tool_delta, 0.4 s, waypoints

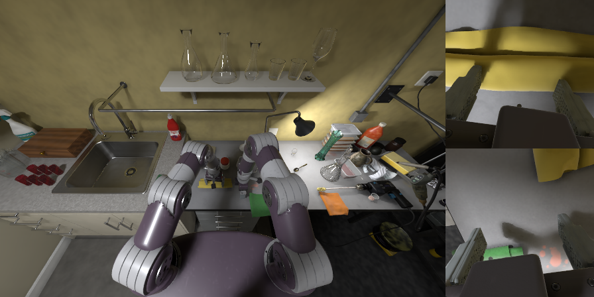R 113 845 421, 0 100 0, -1 0 100, 94. L -51 864 471, 0 100 1, 99 0 -16, 94. Base. Head 0 48. Camera 1695, 0 74 67, 100 0 0

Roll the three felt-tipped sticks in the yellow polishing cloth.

L509498502500500500500 B500500500
